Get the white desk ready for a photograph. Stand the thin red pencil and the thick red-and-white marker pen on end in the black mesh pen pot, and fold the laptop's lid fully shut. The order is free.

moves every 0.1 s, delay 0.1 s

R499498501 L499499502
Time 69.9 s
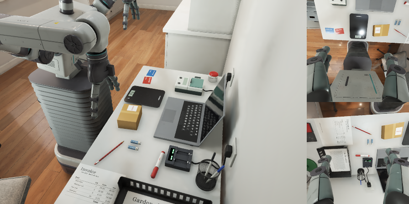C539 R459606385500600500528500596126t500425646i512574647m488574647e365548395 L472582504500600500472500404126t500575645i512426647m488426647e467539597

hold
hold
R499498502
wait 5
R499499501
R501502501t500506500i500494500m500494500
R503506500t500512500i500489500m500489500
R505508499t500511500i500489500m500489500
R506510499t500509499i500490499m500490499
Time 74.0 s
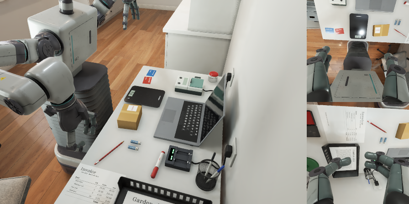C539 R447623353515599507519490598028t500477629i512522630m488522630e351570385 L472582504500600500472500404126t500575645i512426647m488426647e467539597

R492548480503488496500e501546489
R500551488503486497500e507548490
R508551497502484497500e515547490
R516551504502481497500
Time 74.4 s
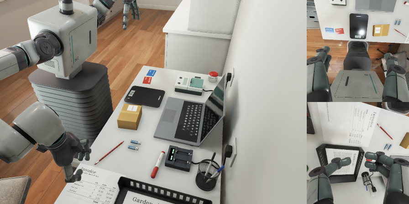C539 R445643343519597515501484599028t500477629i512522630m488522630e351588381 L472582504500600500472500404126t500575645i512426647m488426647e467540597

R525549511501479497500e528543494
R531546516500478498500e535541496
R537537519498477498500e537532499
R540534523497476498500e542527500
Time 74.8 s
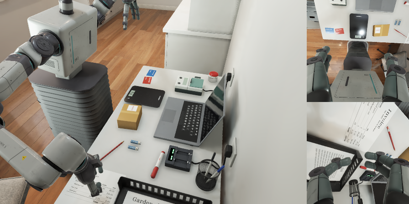C539 R455664347517596523471483594028t500477629i512522630m488522630e361606378 L472582504500600500472500404126t500575645i512426647m488426647e467540598

R543525525496475498500e545520502
R543519526495475498500e546515504
R542511525494476498500e543509506
R540507524493477499500e543504507
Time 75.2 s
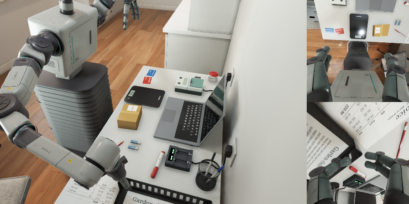C539 R472677356510597523439488578028t500477629i512522630m488522630e379615379 L472581504500600500472500404126t500575645i512426647m488426647e467539598

R537501521492479499500e540499507
R534497519492480499500e537497508
R530494516493483500500e533496509
R524493513494485500500e529495509
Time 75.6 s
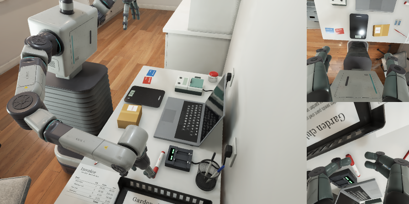C539 R489679365505599516417496555028t500477629i512522630m488522630e395615382 L472582504500600500472500404126t500575645i512426647m488426647e467539597

R519493510494488500500e524495508
R515492508495491500500e519495507
R510494506496494500500
R506495504498496500500
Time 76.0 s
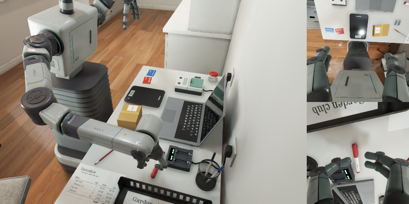C539 R498677369502600508408499539028t500477629i512522630m488522630e404612385 L472582504500600500472500404126t500575645i512426647m488426647e467539597

R502497502
hold
hold
R499504502
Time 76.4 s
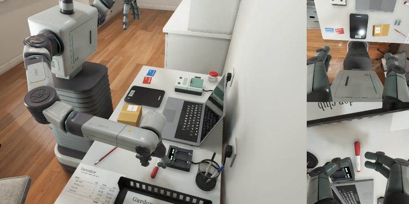C539 R500676370502600507407499536028t500477629i512522630m488522630e406612385 L472582504500600500472500404126t500575645i512426647m488426647e467539597

R500512502
R501522502
R502529501
R501531501499499499500
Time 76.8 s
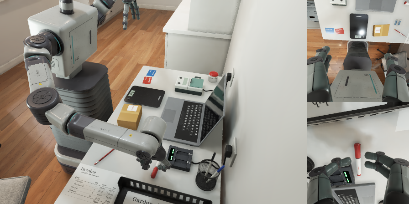C539 R500684370502600507407499536028t500477629i512522630m488522630e407614386 L472582504500600500472500404126t500575645i512426647m488426647e467539597

R500527501
R500519502
R499511502500500500500
R499505501
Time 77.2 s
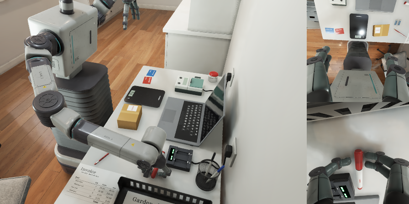C539 R501695370503600507406500535028t500477629i512522630m488522630e408618388 L472582504500600500472500404126t500575645i512426647m488426647e467539597

R499502501
Ri500500501
hold
Rt500503500i500499501m500498500
R499500501t500505500i500496501m500495500
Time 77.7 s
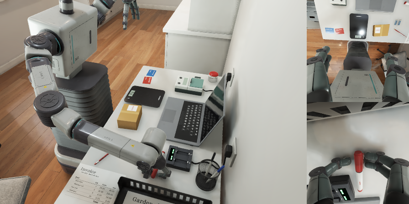C539 R501696370502600506406500535028t500477629i512522629m488522630e409619389 L472582504500600500472500404126t500575645i512426647m488426647e467539597

hold
Rm500495500
Rt500502500i500496501m500495500
R499500501m500495500
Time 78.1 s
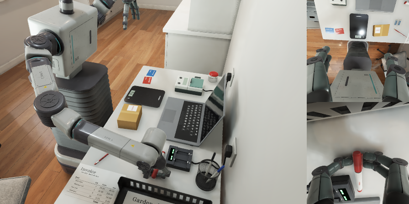C539 R501696370502600506406500535019t500482629i512518629m488517630e409619389 L472582504500600500472500404126t500575645i512426647m488426647e467539597

Rt500498500i500496501m500501500
Rt500499500i500501501m500499500
Rt500502499i500499500m500498499
Rt500506497i500498499m500495497
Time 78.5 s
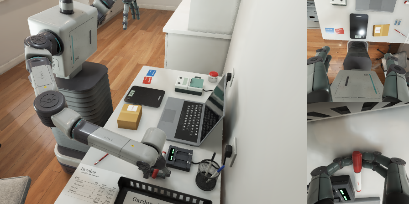C539 R501696370503600506406500535018t500481629i512516629m488516631e409619389 L472582504500600500472500404126t500575645i512426647m488426647e467539597

Rt500507497i500496499m500494497
hold
Rt500505498i500496499m500495498
hold
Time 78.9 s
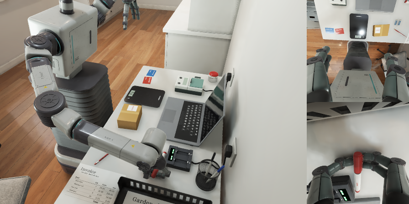C539 R501696370502600506406500535013t500484628i512515628m488514629e409619389 L472582504500600500472500404126t500575645i512426647m488426647e467539597

Rt500505498i500496499
Rm500494498
R499497501i500495499
R499494501
R499486501
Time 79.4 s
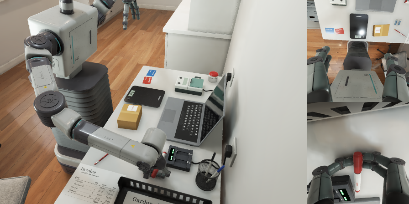C539 R501696370502600506406500535013t500484628i512515629m488513630e409619389 L472582504500600500472500404126t500575645i512426647m488426647e467539597

R500478502
R501469501498499499500
R502465501496496498500
R504465501493493496500
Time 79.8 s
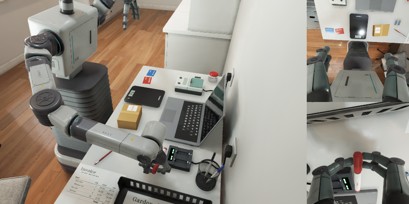C539 R501686370503600505406502534013t500484628i512515629m488513630e408616387 L472581504500600500472500404126t500575645i512426647m488426647e467539597

R506466501490491494500
R508467501488490493500
R509468500487489493500
R509470500487488493500
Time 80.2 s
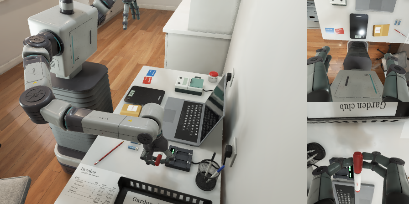C539 R505673370513599491403514519013t500484628i512514629m488513630e403610384 L472582504500600500472500404126t500575645i512426647m488426647e467539597

R509469500487488493500
R509470500487488493500
R509469500487488492500
R509469500486488492500
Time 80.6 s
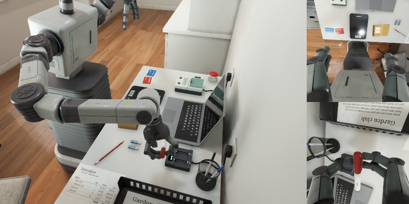C539 R509660369526593475404526498013t500484628i512514629m488513630e400606382 L472582504500600500472500404126t500575645i512426647m488426647e467539597

R509469500486488492500
R509471500487488492500
R510471499487488492500
R511476499486488492500
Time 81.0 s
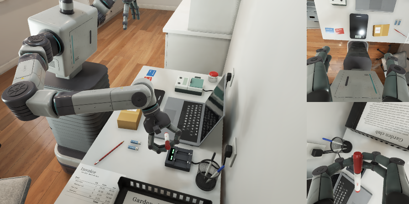C539 R514648368542583464410535475013t500484628i512514629m488513630e395603381 L472582504500600500472500404126t500575645i512426647m488426647e467539597

R512481499486488492500
R512485499487489493500e496496499
R513487499487488492500
R514488498486488492500
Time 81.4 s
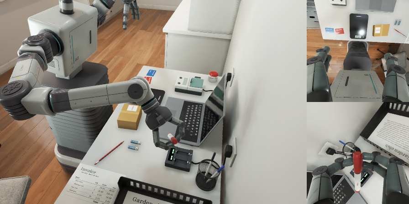C539 R520640367558570458420537453013t500484628i512514629m488513630e392602380 L472581504500600500472500404126t500575645i512426647m488426647e467539597

R513490498487488493500
R514489498487488492500
R513489498487488492500
R514489498486488492500
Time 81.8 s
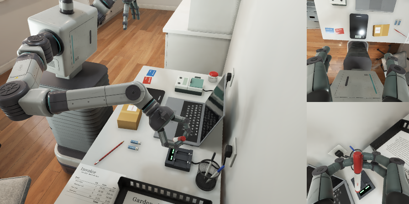C539 R526636365573554457435535433013t500484628i512514629m488513630e390602379 L472582504500600500472500404126t500575645i512426647m488426647e467539597

R514488498486489492500
R514489497486488492500
R514489497487488492500
R513489497487488492500
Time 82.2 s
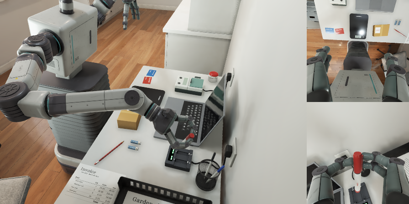C539 R533632364585537462452526416013t500484628i512514629m488513630e389603379 L472582504500600500472500404126t500575645i512426647m488426647e467539597

R514488497487488492500
R514488497487488492500
R515489497486488492500t500506498i500494497m500494498
R516491498487489493500
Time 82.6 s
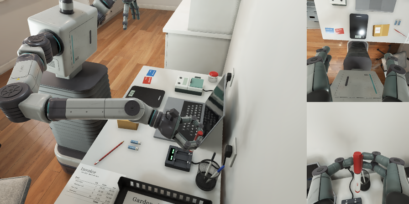C539 R540627362594520472470513406013t500484628i512514629m488513630e390604379 L472582504500600500472500404126t500575645i512426647m488426647e467539597

R517494498489490493500
R519498497492492495500
R520504497495495497500
R516503498
